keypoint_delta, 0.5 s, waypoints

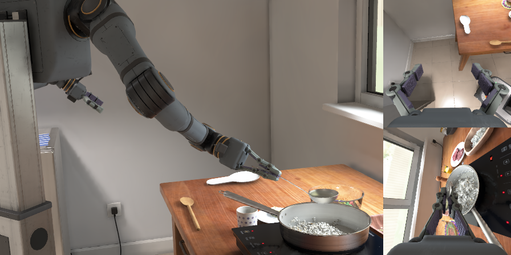R 195 393 1292, 78 35 -51, -48 87 -14, 2. L -374 314 2046, 74 65 19, 17 9 -98, 106. Camera 632, -1 20 98, 100 5 0

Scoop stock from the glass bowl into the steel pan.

R481500471480502474484494477 L500500500
